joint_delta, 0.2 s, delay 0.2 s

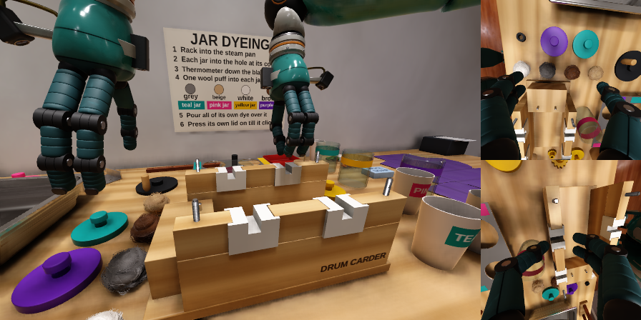R joints 95 52 -73 83 107 -99 -127, 475 -163 1012, -23 1 -97, -97 1 23, 36, tips 0 -27 145, 12 26 146, -12 26 146. L joints 106 48 -81 104 -81 92 79, 432 95 1025, 6 15 -99, 100 3 6, 114, tips 0 66 146, 12 -65 146, -12 -65 146. Torso joints 480. Base. Head -12 17. Camera 199 -19 1080, 94 -20 -30, -20 -98 0

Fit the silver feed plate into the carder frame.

R531572499560533487663501t500500500i500500500m500500500 L501500501501500501501501t500500500i500499500m500499500 B500500500
